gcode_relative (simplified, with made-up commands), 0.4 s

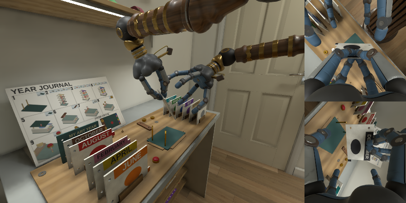R 532 -63 1006, 49 66 -58, 82 -11 56, 178, tips 0 -99 179, 99 0 179, 0 99 179, -99 0 179. L 578 19 1016, -30 -36 -89, -95 1 31, 4, tips 0 11 179, 11 0 178, -1 -13 179, -13 -2 179. Base. Camera 249 504 1168, 59 -75 -30, -79 -61 -1

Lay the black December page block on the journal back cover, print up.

T1 G91 G1 X8.7 Y17.0 Z-8.3 A1.1 B-1.5 C1.1 S178.2
T2 G91 G1 X-5.1 Y-15.5 Z1.3 A-1.3 B2.9 C5.2 S0.0
